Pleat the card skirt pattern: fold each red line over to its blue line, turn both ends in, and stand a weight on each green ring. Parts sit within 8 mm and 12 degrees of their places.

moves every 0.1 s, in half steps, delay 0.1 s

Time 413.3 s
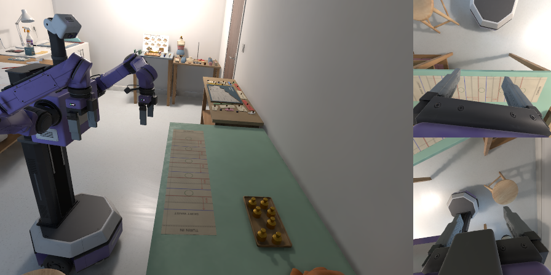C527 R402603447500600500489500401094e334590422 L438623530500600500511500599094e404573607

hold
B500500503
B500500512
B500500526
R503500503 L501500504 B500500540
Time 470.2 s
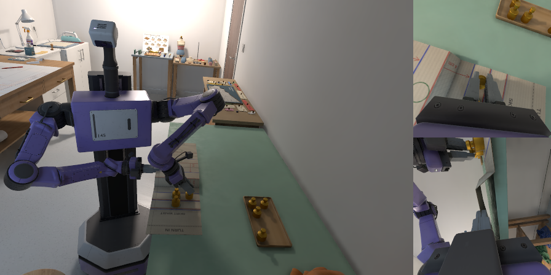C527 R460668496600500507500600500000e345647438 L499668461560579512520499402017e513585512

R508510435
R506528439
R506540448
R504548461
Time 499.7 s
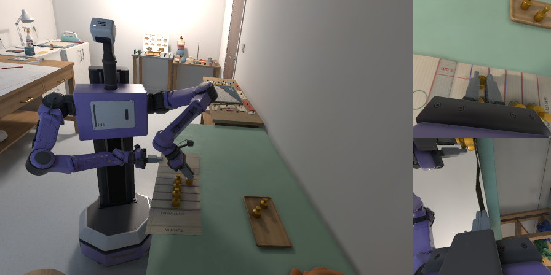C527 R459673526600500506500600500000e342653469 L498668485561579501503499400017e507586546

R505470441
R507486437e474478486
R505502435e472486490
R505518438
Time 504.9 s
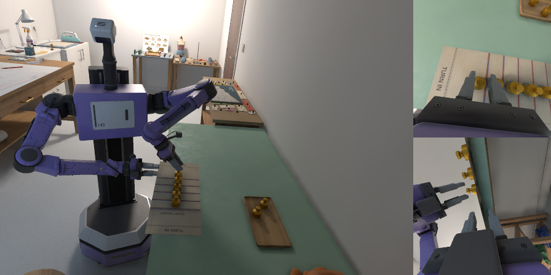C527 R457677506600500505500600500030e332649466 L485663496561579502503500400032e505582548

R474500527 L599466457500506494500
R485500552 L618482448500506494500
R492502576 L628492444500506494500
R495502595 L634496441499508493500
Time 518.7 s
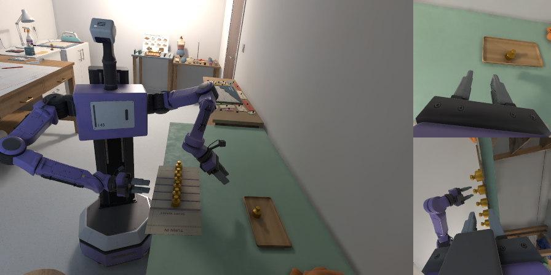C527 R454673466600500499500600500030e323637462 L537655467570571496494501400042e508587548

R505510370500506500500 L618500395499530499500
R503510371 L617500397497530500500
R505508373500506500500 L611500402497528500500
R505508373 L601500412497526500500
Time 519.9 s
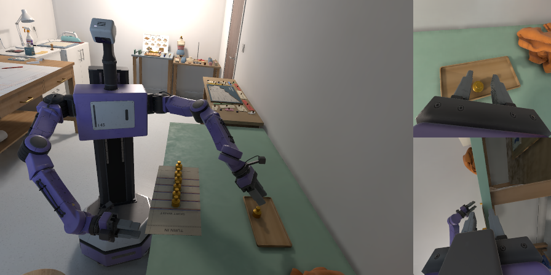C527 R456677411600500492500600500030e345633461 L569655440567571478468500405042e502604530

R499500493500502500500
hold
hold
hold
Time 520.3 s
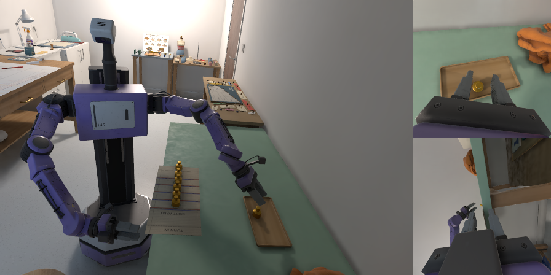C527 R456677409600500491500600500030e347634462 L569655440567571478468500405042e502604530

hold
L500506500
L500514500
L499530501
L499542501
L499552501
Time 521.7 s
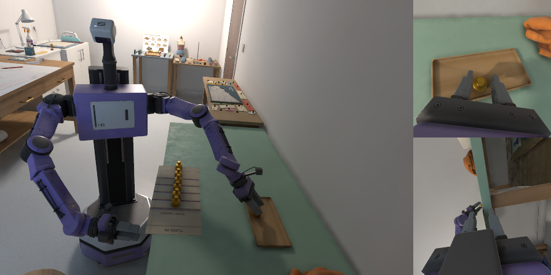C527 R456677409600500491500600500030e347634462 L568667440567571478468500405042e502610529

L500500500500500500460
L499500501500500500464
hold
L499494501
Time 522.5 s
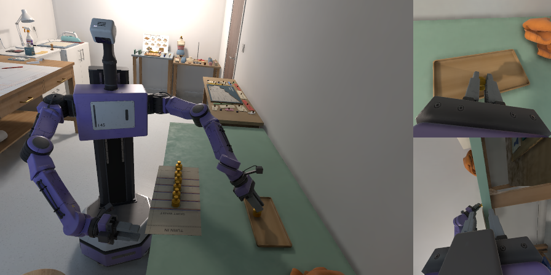C527 R456677409600500491500600500030e347634462 L568664440567571478468500405016e502609529

L432428497
L400450498
L373470495
L357486493
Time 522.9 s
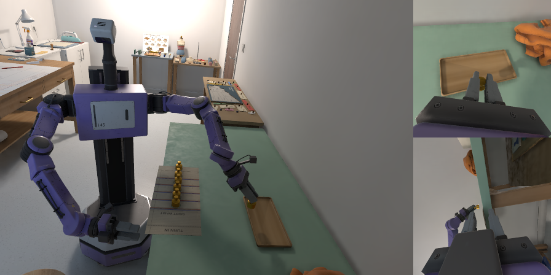C527 R456677409600500491500600500030e347634462 L558654440567571477468500405016e503600532

L350496494
R503498500 L347498494
R508498500 L347500494
R517500501 L346504493
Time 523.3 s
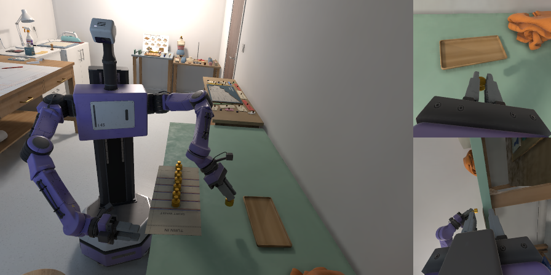C527 R456677409600500491500600500030e347634462 L535653438567571477468500405016e501594532

R527500502 L346512496
R532500503 L353526495
R538500503 L369544497
R534500501 L397560498
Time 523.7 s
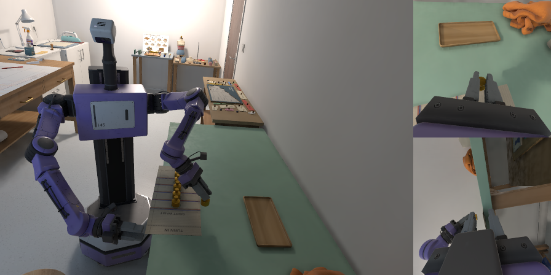C527 R460677410600500491500600500030e351635463 L512655437567570478468500405016e495590528

R528500501 L431570499
R518500502 L462566497
L483552499
R504500502 L493534501
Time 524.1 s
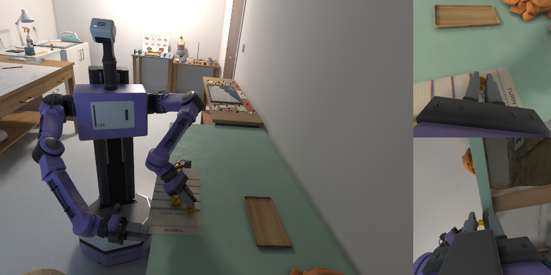C527 R464677410600500491500600500030e356637465 L501666437567571478469500405016e490593522

hold
L499508501
hold
hold
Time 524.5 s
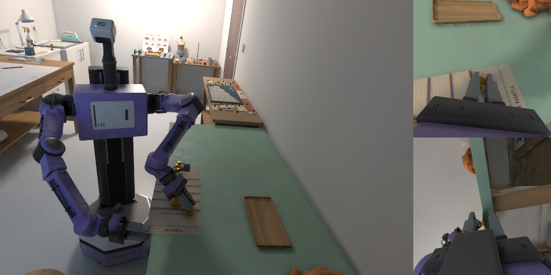C527 R465677410600500491500600500030e356637465 L501668437567570477468500405016e490595521

hold
L500504500
hold
hold
R500502497
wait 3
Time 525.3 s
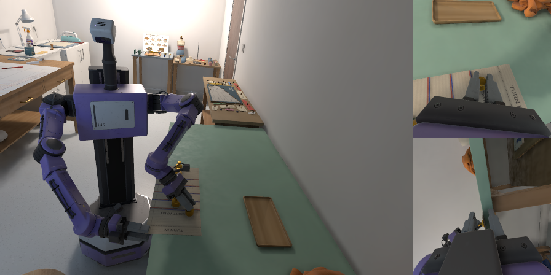C527 R465677410600500491500600500030e357637466 L501668437568570477469500405016e490595521

hold
R500494497
R502486496
R502472496
R500460500
R500452511
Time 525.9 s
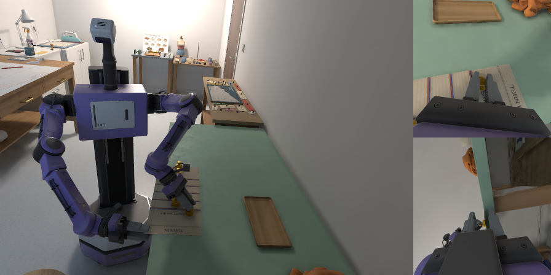C527 R465676409600500491500600500030e356636465 L501668437568570477469500405016e490595521

R499452525
R500460541
R498474554e454468483
R498490559
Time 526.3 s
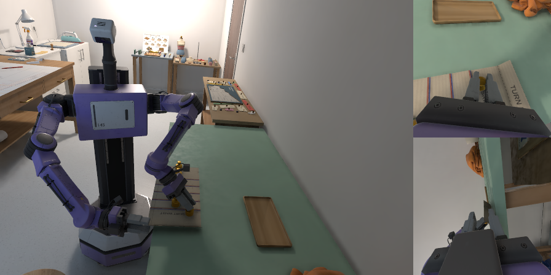C527 R465669412600500490500600500030e350630462 L501668437568570478469500405016e490595521

R499500558
R498510548
R500514535
L500498500
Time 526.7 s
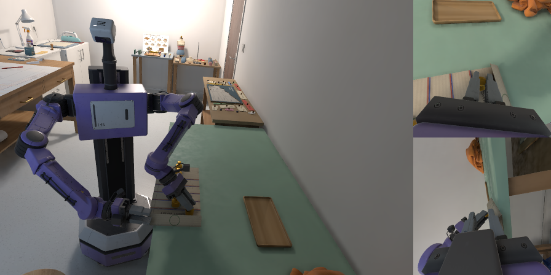C527 R464668421600500490500600500030e344628460 L501668437568570478469500405016e490595521

R500508508 L499492499
R500504503 L496484496
L490476490
L477476478
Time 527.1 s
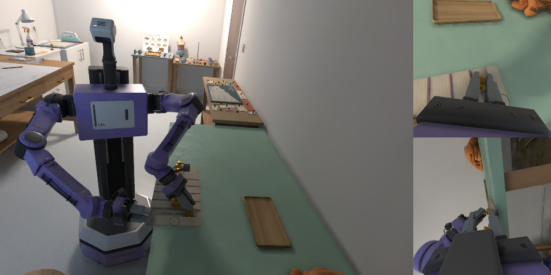C527 R464669423600500491500600500030e343629460 L501668437567571478468500405016e490594521

L462484465
L449492454
L445498450
L447500451
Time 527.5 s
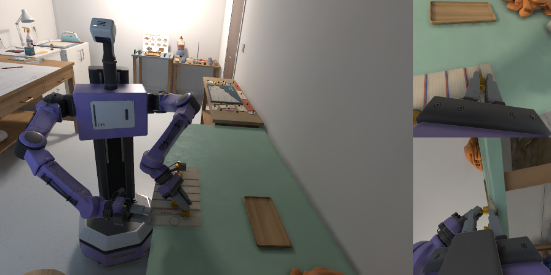C527 R464669423600500491500600500030e343629460 L496665432567571478468500405016e485595518

L453504459
L467510470
L479518484
L490518493
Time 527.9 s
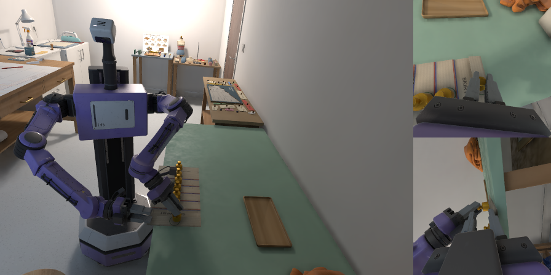C527 R464669423600500491500600500030e343629460 L489666426567571478469500405016e478598512

L497514497
hold
L500504500
hold
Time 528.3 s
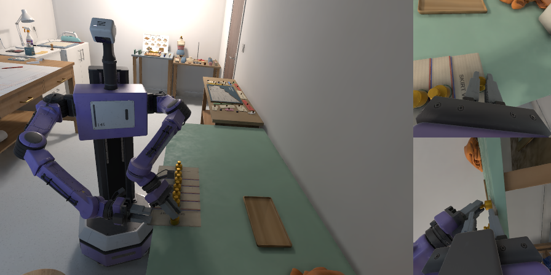C527 R464669423600500491500600500030e343629460 L488668425567571478468500405016e476600511

hold
hold
L500500500500500500500
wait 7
L500500500500500500516
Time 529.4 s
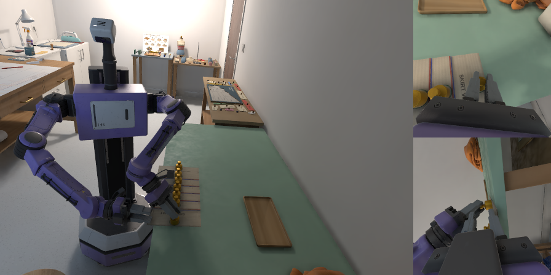C527 R464669423600500491500600500030e343629460 L488668425567570478469500405016e476600511

hold
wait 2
R499500501 L500498500
R492500500 L500490500
R483500499 L500478500
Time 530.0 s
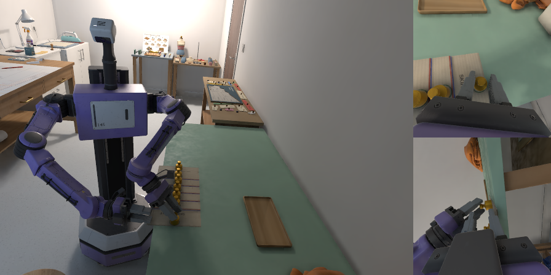C527 R464669423600500491500600500030e343629460 L488668425567570478469500405032e476600511

R465500497 L499454501501500501500
R449498498 L494434508501498504500
R432498497 L485424522503494509500
R425498499 L474426540504490516540
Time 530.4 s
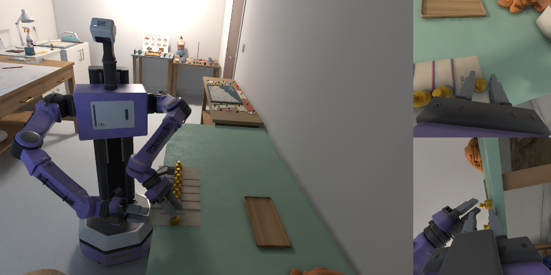C527 R460670423600500491500600500030e339628460 L488663425567571478469500405032e477597512

R421500497 L462442562505484523540
R421500497 L449458580506480530540
R428500496 L443472591507476534529
R438500498500500500540 L438478595507474537500
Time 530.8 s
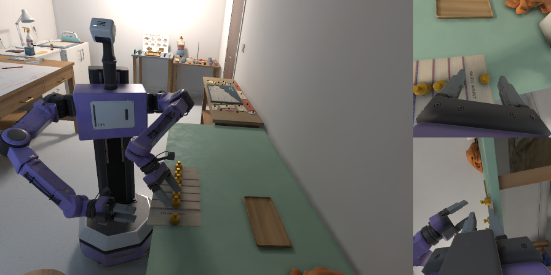C527 R448669423600500490500600500030e328626459 L483653432561578483475499403074e480589517

R456500500500500500540 L440482594507474537500
R473500500500500500540 L444484587507478534500
R487500501500500500534 L455488569507482529500
L467492550505488520500
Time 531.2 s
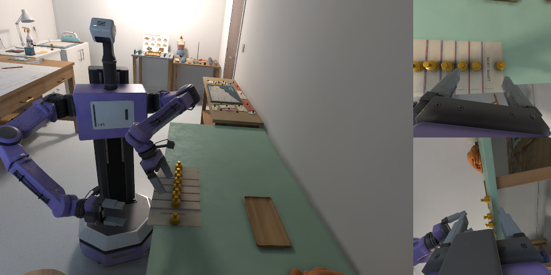C527 R440669422600500490500600500070e322625460 L473649447546588493488498401094e487585523

L481496529505492512500
L491498514503496506500
hold
hold
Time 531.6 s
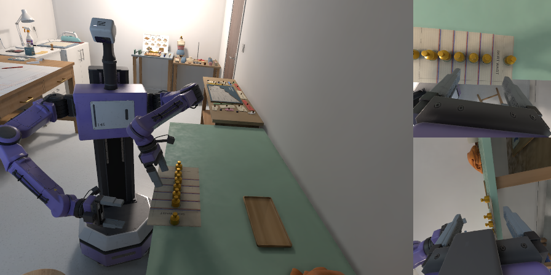C527 R439669422600500490500600500094e321625460 L469648453539592497493500400094e489584526

hold
hold
hold
hold
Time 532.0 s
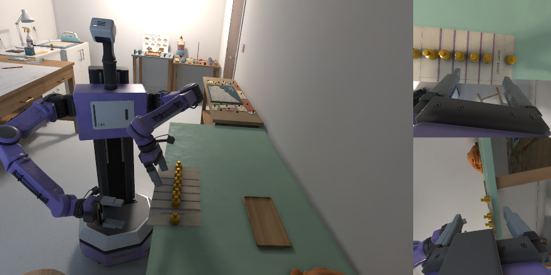C527 R439669422600500490500600500094e321625460 L469648453538592498494500400094e490584526

hold
hold
hold
hold
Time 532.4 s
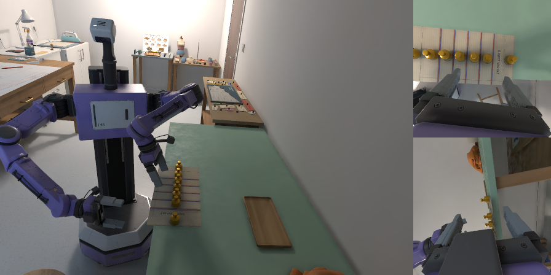C527 R439669422600500490500600500094e321625460 L469648453538592498494500400094e490584526

done
